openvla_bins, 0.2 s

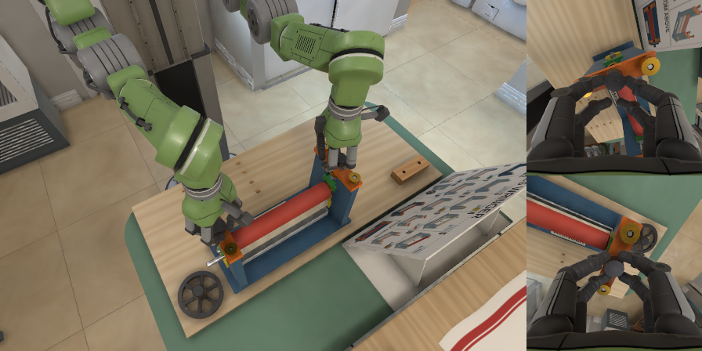R -88 97 617, 3 55 83, -57 69 -44, 10, tips 18 -13 146, 18 13 147, -18 13 146, -18 -13 147. L 150 -36 693, 3 55 83, 16 82 -55, 24, tips 18 20 146, 18 -19 146, -18 -10 143, -18 11 143. Base. Camera 800, -3 -55 -83

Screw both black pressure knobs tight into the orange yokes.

128 129 130 128 128 128 3 128 131 127 128 124 126 128 125 126 128 132 126 128 129 130 128 128 128 17 128 128 128 128 128 128 128 128 128 128 128 128 128 128 128
